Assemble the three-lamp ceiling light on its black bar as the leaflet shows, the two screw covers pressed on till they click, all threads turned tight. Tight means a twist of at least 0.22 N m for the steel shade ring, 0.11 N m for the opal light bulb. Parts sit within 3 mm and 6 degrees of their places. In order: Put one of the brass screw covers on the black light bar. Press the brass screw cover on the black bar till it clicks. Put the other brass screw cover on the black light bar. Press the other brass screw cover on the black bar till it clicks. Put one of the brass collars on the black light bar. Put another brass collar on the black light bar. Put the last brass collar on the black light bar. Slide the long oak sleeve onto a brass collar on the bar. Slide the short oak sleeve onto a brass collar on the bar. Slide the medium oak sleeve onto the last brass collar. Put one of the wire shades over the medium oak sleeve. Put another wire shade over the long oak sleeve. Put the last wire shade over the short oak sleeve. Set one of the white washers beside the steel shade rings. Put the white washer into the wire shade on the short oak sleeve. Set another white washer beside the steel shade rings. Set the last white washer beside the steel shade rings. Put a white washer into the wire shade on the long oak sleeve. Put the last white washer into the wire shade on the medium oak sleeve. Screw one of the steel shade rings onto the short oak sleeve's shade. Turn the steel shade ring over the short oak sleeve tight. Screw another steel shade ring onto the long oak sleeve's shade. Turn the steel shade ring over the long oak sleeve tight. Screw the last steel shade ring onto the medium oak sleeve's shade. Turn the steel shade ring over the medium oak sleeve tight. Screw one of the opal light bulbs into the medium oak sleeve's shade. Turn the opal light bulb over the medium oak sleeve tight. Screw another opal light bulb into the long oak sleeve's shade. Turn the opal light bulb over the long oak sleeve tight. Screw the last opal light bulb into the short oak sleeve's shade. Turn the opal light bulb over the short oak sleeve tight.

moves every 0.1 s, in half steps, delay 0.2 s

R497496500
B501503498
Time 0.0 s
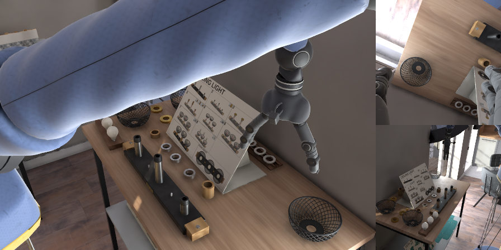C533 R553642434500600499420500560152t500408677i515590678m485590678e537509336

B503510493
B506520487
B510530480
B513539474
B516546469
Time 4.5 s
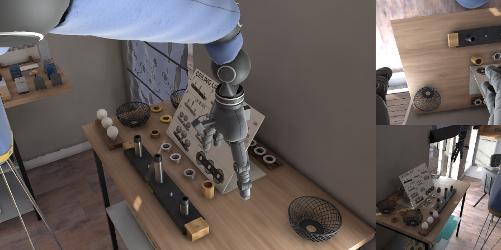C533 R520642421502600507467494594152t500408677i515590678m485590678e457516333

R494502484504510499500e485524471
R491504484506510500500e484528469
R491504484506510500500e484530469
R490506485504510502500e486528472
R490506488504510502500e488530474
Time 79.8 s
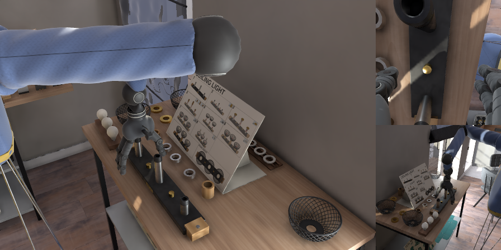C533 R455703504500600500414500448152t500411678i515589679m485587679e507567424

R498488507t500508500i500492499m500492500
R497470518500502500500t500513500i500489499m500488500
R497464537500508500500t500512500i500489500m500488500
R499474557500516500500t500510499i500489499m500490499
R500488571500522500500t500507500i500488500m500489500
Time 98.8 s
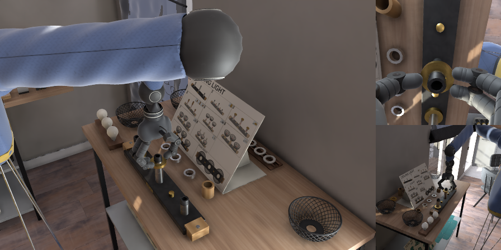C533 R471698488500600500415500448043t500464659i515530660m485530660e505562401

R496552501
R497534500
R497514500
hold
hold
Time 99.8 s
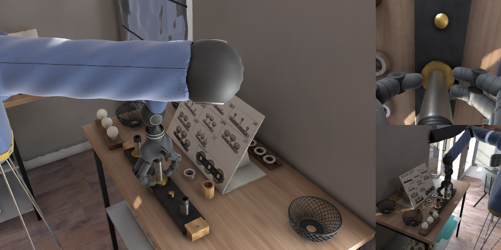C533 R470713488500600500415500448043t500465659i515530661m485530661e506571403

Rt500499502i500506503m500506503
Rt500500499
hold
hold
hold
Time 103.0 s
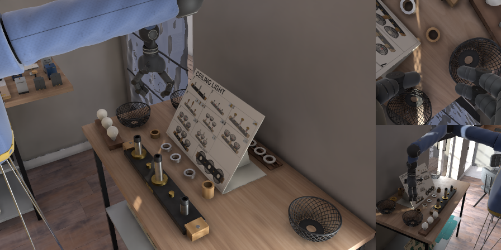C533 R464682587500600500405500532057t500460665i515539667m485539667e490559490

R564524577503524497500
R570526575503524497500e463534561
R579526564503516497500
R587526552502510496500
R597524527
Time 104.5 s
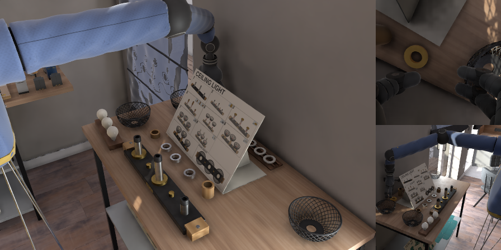C533 R522701597501600502417500556057t500460665i515539667m485539667e487575498

R527516474
R514508488
R502500496
hold
hold
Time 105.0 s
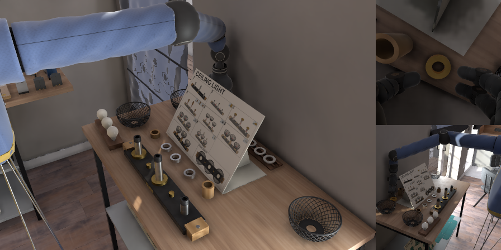C533 R529706590501600502417500556057t500460665i515539667m485539667e489578493

R497514500
R497534500
R497544500
R497542500
R496532498
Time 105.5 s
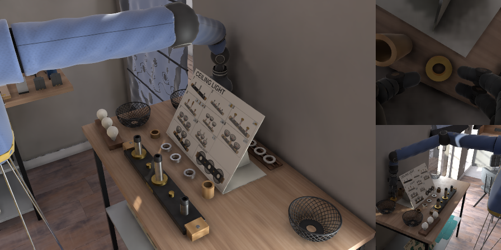C533 R529711589501600502417500556057t500460665i515539667m485539667e488583495

R496524498t500502499i500496494m500496494
R497512500t500506494i500495493m500495493
R496504501
R497500500t500503495i500496497m500496497
Ri500496499m500496499
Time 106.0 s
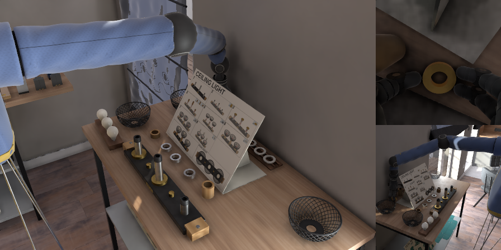C533 R529719589501600502417500556049t500464662i515535662m485535662e487587496

R497498500
Rt500501500i500495500m500495500
Rt500503500i500495500m500495500
Rt500499501i500495500m500499500
Rt500501500i500499499m500499499
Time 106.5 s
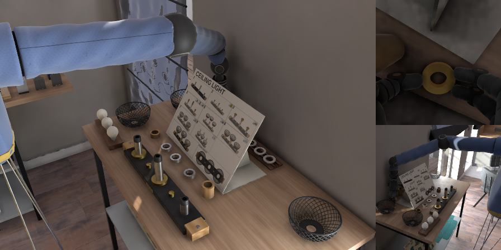C533 R529719589501600502417500556043t500465659i515530660m485531660e487587496

Rt500504499i500497498m500497498
R496494501t500507498i500496498m500495498
R491480502t500508497i500496498m500494498
R487462506t500508496i500495498
R478448511e498470513
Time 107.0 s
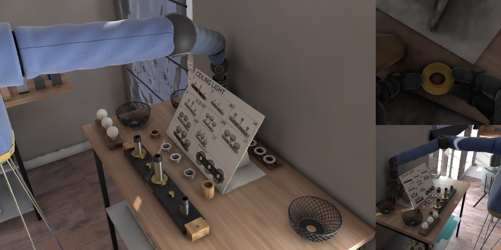C533 R529719589501600502417500556042t500465660i515528660m485530660e487586495

R467444520
R462444533
R463450543
R465460551
R469468556
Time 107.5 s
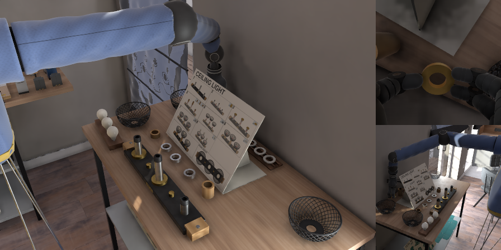C533 R522705595502600502417500556042t500465659i515529660m485530660e486577498

R462474554
R451476547
R434476531
R417472517e494480508
R405472500
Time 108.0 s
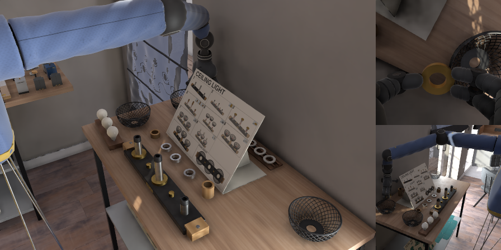C533 R509697610501600502417500556042t500465659i515529660m485530660e479575508

R398472485
R398474474500494500500
R402474463498490501500
R412476450498484501500e521480466
R424476436498480501500e524474458
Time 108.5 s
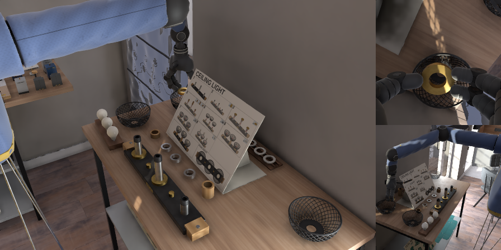C533 R485691607503600503415501553042t500465659i515529660m485530660e484567501

R439478426500480503500e528476450
R456480422498480504500
R472482413497480503500
R480484406498480501500
R485486400498478501500
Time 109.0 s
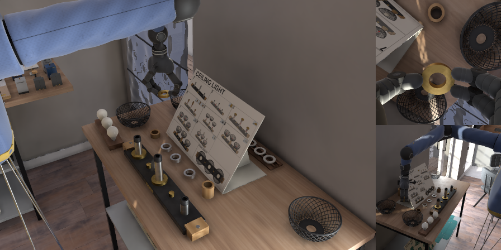C533 R469685588502600503407501538042t500465659i515529660m485530660e492559485

R488484397497478503500e530480419
R494486395497478503500e527478416
R499488395498476501500
R506488394498476501500
R512490395498478501500
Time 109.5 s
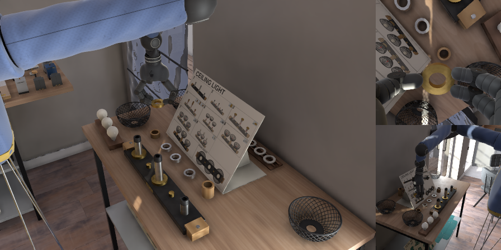C533 R466681557501600504401501515042t500465659i515529660m485530660e501554461

R519492396497478500500e517486401
R525494397497478500500e511486403
R527494400497478500500e509492400
R530494400498478501500e505496393
R531494402498478501500e501496391
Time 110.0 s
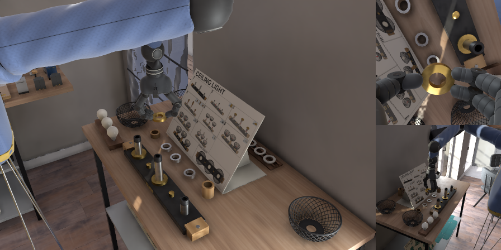C533 R471680531501600503400501496042t500465659i515529660m485530660e505550433

R531496402498478501500e497500389
R532498399497478500500e492502390
R533498400499478498500e487502390
R530500403499478498500e484506390
R528506401497478500500e481516392
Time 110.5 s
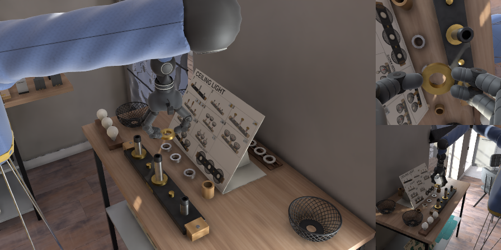C533 R480680503500600503403500474042t500465659i515529660m485530660e503549402

R526516401497478500500e477516391
R524522403500480500500e471520396
R523526404499480498500e469526397
R520532406499480498500
R516538412499488498500e465556401
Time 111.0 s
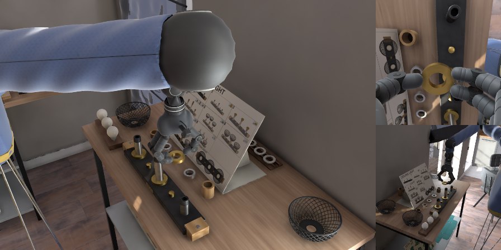C533 R488684475499600503411500455042t500465659i515529660m485530660e496554373

R514536419e464554412
R510532438e472534440
R506524461e480524462
R501512483e490512479
R499500496e495504491
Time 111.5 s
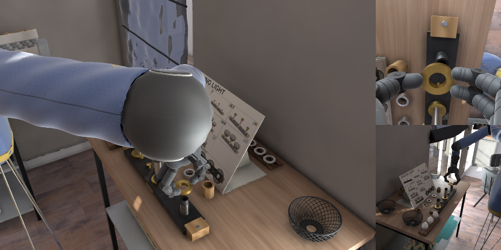C533 R493695453499600503414500448042t500465659i515529660m485530660e488564353

hold
hold
hold
hold
R496506498
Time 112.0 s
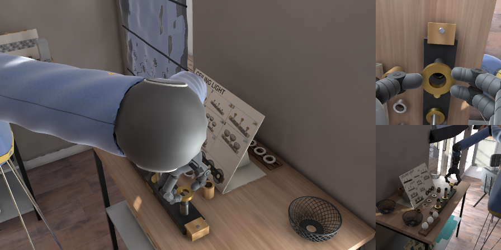C533 R493695452499600502414501448042t500465659i515529660m485530660e488564353

R496514495
R496516495
R496516498
R496524501e500528497
R497534503e502538499
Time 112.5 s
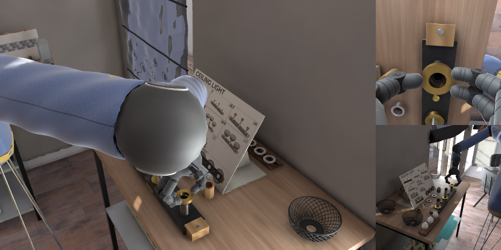C533 R493699451499600502414500449042t500465659i515529660m485530660e488566353

R497546500e503538503
R497550500
R497538500
R497522500
R496512501
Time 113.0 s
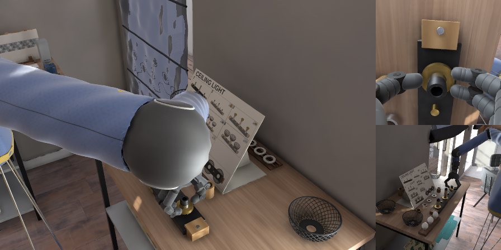C533 R493711451499600502414500448042t500465659i515529660m485530660e489575355

Rt500508496i500496499m500494499
hold
hold
R497498500500500500500t500504498i500498499m500497499
Rt500499500i500499500m500499500
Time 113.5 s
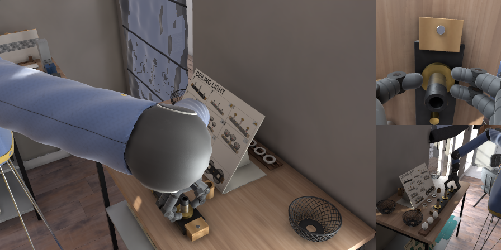C533 R493713451499600502414500448042t500465659i515529660m485530661e489575355

Rt500499502i500501500m500501500
Rt500497505i500503500m500503500
Rt500497506i500504500m500504500
Rt500499503
hold
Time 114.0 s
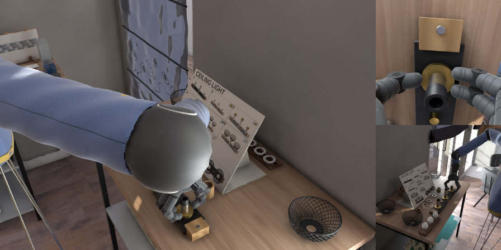C533 R493713451499600502414500448047t500462663i515531660m485532661e489575355

Rt500501499
hold
Rt500499500
Rt500499500
Rt500500499
Rt500500499i500502500m500502502
Rt500501498i500504503m500503503
hold
Rt500500499m500501501
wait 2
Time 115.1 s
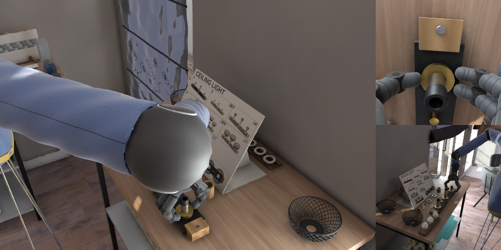C533 R493713451499600502414500448052t500463662i515536663m485537663e489575355

R499484496
R505464485
R518446472
R533436458500504500500
R555436460500516500500t500502498i500499500m500499500e471476457
R577446473498532501500t500504497i500497499m500497499
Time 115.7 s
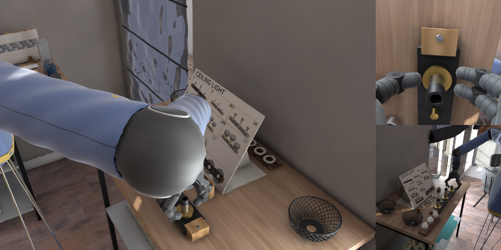C533 R497703445499600503414501449052t500462662i515537663m485537663e484572346

R591462498497542500500t500501499i500499500m500499500
R598482519497546500500t500503499i500498499m500497499
R601494532497546500500t500505499i500496499m500496499e536492556
R598500537497546500500t500507498i500495499m500494499e538494562
R595502542499546498500t500505498i500495499m500496499e539500569
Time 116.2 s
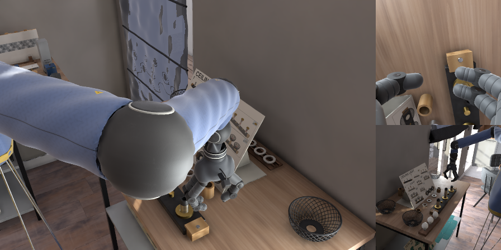C533 R520695444499600502402499481047t500465660i515535662m485535663e487568351

R593504547497546497500t500497500i500500498m500500498
R590504552499546496500m500502498
R588506556500546497500
R585506562499546498500e536514591
R579506567499544498500i500501500e534514597
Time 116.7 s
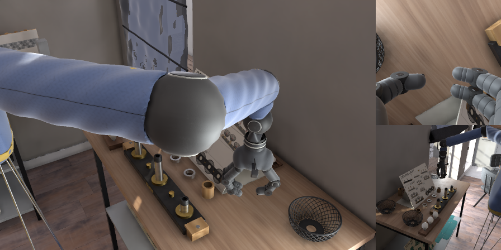C533 R547697456499600501403499525042t500467658i515531660m485532660e497570372

R571506570499542498500e531518597
R564504569499538498500
R558506574499526496500
R551510583499512496500
R537510595
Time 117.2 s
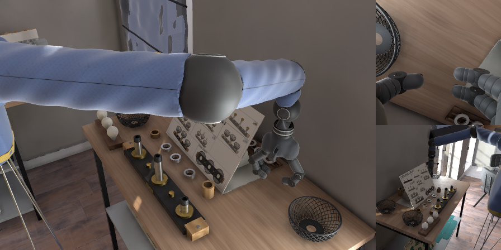C533 R568699475498600500420499560044t500466659i515532660m485532660e505573399

R515512603
R495514605e504520602
R474510599e499514585
R461506589
R460502579
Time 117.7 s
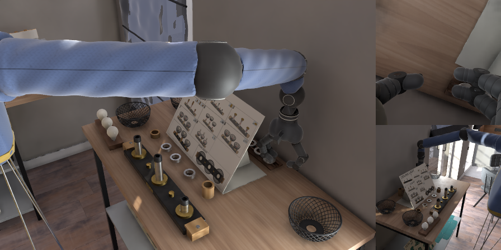C533 R573704504499600499422500563044t500466659i515532660m485532660e507578426

R456508575
R456500575
R456496572
R458490568
R458488565e492500552
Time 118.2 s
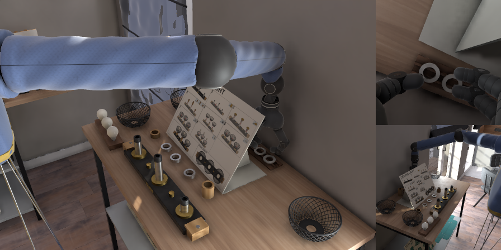C533 R563705523500600499422500563044t500466659i515532660m485532660e506580439

R456486565
R458486565
R461488562
R463486561
R463484561
